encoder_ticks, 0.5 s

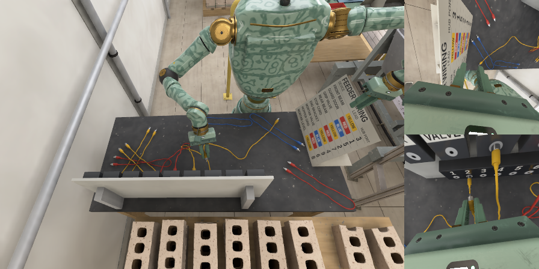R joints 32 57 -32 113 75 -86 52, 509 -328 167, 50 10 -86, 18 -98 -1, 13. L joints -38 107 47 121 143 -86 62, 373 287 312, -1 -34 -94, -5 -94 34, 26. Torso joints 376. Base. Camera 873 -283 969, -51 -6 -86, -1 100 -7
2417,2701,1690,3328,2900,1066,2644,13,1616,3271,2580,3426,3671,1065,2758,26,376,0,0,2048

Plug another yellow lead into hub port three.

2286,2625,1711,3217,2557,1335,2653,0,1615,3272,2580,3426,3671,1065,2758,26,376,0,0,2048
